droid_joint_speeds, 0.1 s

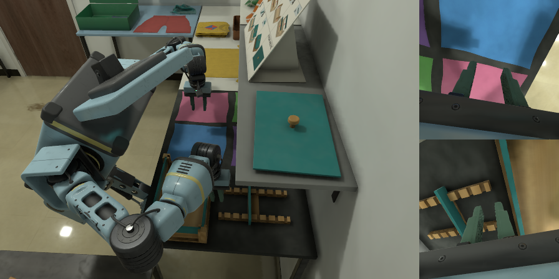R joints 136 39 -98 115 91 -84 -12, 490 -149 98, 15 0 -99, -99 3 -15, 20. L joints 124 70 -72 137 -77 102 -19, 357 288 131, 0 0 -100, -100 -4 0, 40. Torso joints 307. Base. Camera 563 -700 910, -12 71 -70, 99 14 -3

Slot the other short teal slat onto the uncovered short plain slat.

[-0.23, -0.37, 0.00, -0.68, 0.04, 0.05, -0.51, 0.82, 0.00, -0.01, 0.00, 0.01, 0.00, 0.00, 0.02, 0.64, 0.002, 0.000, 0.000, 0.00]
